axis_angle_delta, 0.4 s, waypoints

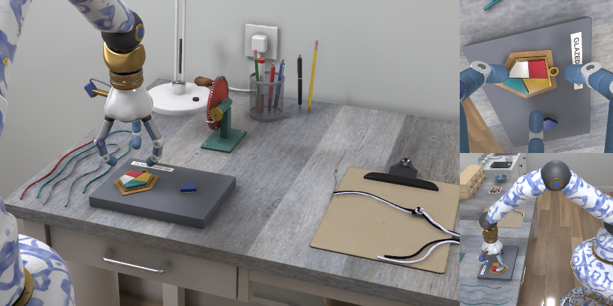R 600 17 829, 7 0 -100, 71 -71 5, 65, tips 0 -40 143, 35 20 143, -35 20 143. Base. Camera -585 -537 1483, 86 26 -45, 30 -95 1

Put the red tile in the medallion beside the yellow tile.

position: -1.8 -0.4 3.7; rotation: 0.01 -1.00 0.00 15.4; gripper: 7.0; thumb: 0.0 -0.3 0.3; index: 0.3 0.1 0.3; middle: -0.2 0.1 0.3
base: 0.0 0.0 0.0
